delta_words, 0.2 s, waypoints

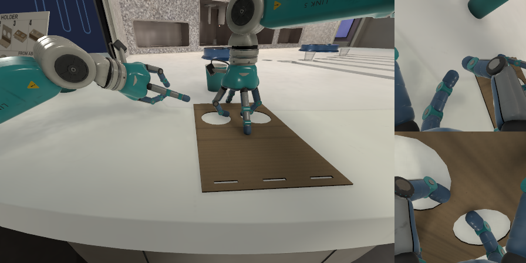R 100 175 363, 1 100 -2, 100 -1 4, 28, tips 0 -23 111, 93 0 111, 0 18 110, -92 0 112. L -90 122 422, 57 41 71, 32 -91 27, 11, tips 0 12 123, 95 0 110, 0 -12 123, -95 0 110. Base. Head 0 31. Camera 1125, 0 52 85, 100 0 0

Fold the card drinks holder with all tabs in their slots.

R right 1 up 1 near 1 tipnear 1 tipleft 1 close 15t500503498i494500505m500495497r504500503 L right 0 close 1t500500500i502500498m500500499r498500498 E499499
